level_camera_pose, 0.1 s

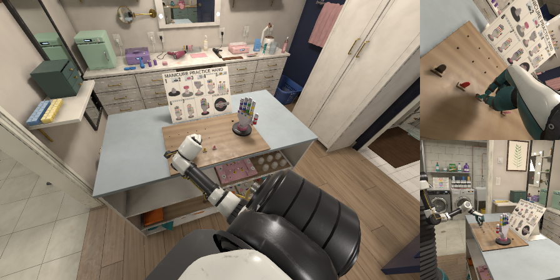R -71 632 524, 19 96 20, -25 -15 96, 0, tips 15 40 124, 17 55 126, 6 43 74, -10 40 67, -21 39 59. Base. Head -48 46. Camera 677, 1 73 69, 100 -1 0
R482658381519596520475485596000t500500500i500500500m500500500r500500500l500500500 B500500500 E500500

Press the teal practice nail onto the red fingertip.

Rt501505498i501494498m500500499r500500498l500500499 E501500
